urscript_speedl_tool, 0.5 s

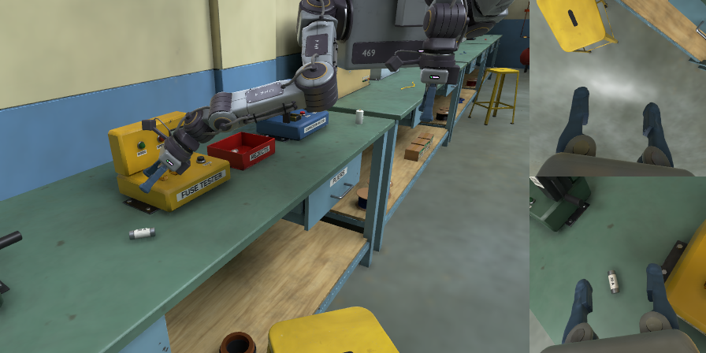R -280 348 766, -73 66 -15, -20 0 98, 72. L 344 199 766, -3 100 1, 34 0 94, 72. Base. Camera 1342, -1 41 91, 100 2 0

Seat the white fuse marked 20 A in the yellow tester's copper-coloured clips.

speedl(in_tool([-0.071, -0.031, 0.086, 0.03, 0.00, -0.03]), a=5) # right
rq_move(0) # right
speedl(in_tool([0.000, 0.000, 0.000, 0.00, 0.00, 0.00]), a=5) # left
rq_move(0) # left
set_base([0.000, 0.000, 0.000])
